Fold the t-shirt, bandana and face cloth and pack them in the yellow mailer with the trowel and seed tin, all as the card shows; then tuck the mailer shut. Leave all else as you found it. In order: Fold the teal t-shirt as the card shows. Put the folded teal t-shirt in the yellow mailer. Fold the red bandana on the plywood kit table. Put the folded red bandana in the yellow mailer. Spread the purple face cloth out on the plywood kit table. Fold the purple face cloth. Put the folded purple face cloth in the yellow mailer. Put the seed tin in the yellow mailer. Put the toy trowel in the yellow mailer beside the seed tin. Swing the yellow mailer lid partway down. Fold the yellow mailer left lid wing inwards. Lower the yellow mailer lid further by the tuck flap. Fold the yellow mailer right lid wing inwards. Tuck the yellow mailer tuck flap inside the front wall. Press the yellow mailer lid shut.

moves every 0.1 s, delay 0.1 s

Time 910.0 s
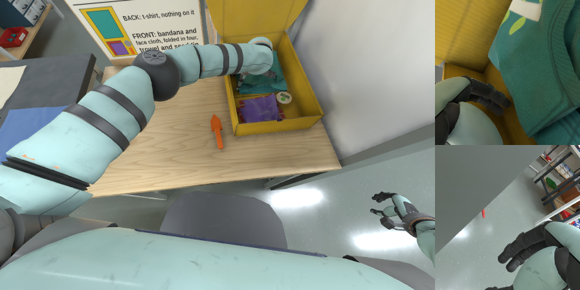C567 R628636254500600499557501582030t513518605i518561606m503561606e595579165 L515615374474597497513500401067t513500604i518421606m503421605e468553312 E507555

L503502499
L504501499
L504499499
L505498499
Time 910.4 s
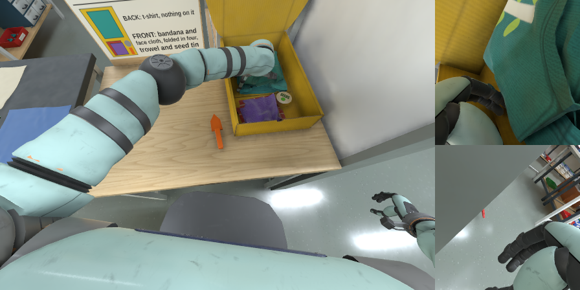C567 R628636254500600499557501582030t513518605i518561606m503561606e595579165 L517617374474597497513500401067t513500604i518421605m503421605e471554311 E507555

L504498500i500501500
L504498500
L503498499
L502499499
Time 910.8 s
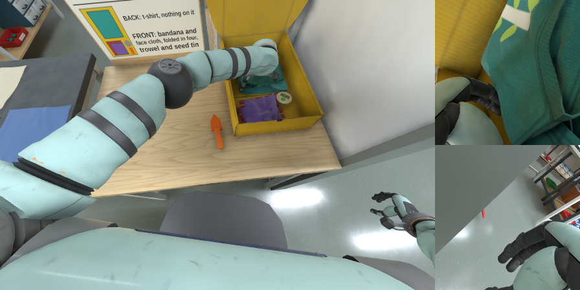C567 R628636254500600499557501582030t513518605i518561606m503561606e595579165 L520617374474597497513500401066t513500604i518422605m503421605e475555309 E507555

L502499499
hold
Li501500500
hold
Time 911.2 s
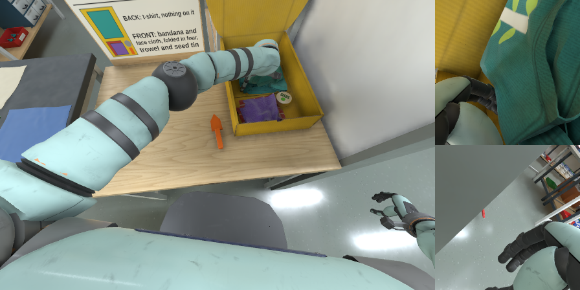C567 R628636255500600499557501582030t513518605i518561606m503561606e595580165 L521617374474597497513500401066t513500604i517422605m503421605e477555308 E507555

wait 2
L493497498
L487496497
L488493498
L493488498500500499500
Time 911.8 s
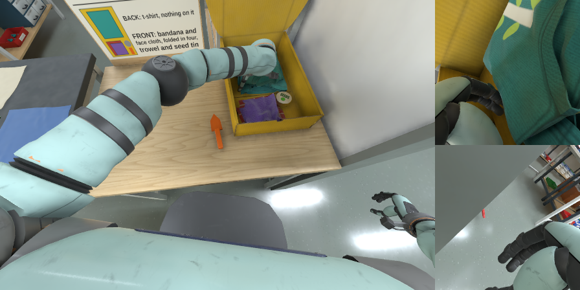C567 R628636254500600499557501582030t513518605i518561606m503561606e595579165 L517616374474597497513500401066t513500604i518422605m503421605e472554310 E507555

L498480498500501499500e493486505
L499473498500501499500
L498472497500502499500
L498474496500503498500
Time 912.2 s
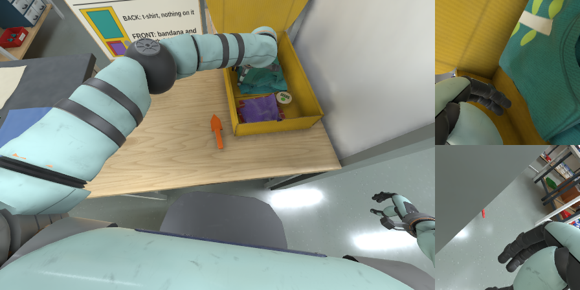C567 R628636254500600499557501582030t513518605i518561606m503561606e595579165 L517607373476597498511500401066t513500604i518422605m503421605e467549313 E507555

L498476495501504497500
L498479494501506497500
L497482493500506497500
L498485493500504497500
